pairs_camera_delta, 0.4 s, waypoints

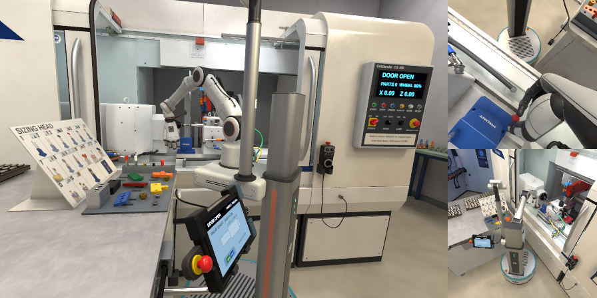R -336 -20 1565, -3 63 78, 19 76 -61, 12, tips 29 25 178, 28 56 160, 9 62 105, -14 58 95, -30 54 88. Base. Camera 1273, 4 -98 -20

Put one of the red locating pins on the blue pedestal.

position x=-7 y=+0 z=+21 rotation rx=+0.1 ry=+0.2 rz=+0.0 grip=-12 thumb thumb_x=+1 thumb_y=+8 thumb_z=-1 index index_x=+0 index_y=-5 index_z=-3 middle middle_x=+0 middle_y=-1 middle_z=+0 ring ring_x=+0 ring_y=+0 ring_z=+0 little little_x=+0 little_y=+0 little_z=+0 | base forward=+0 left=+0 turn_left=-0.1
